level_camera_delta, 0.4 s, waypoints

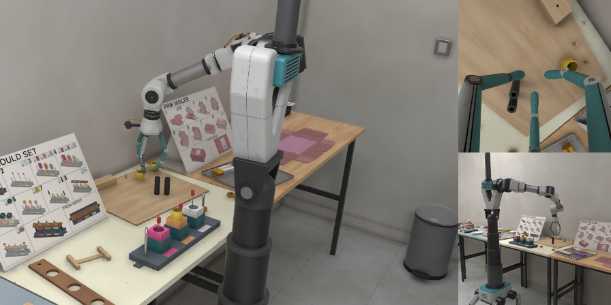R -232 808 1922, -6 99 9, 26 -7 96, 41, tips 0 -27 200, 23 13 199, -24 13 200. Base. Camera 1705, 3 35 94, 100 -9 0

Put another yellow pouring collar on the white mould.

R467524584503500502499t500500500i499499500m500500500 B500500500
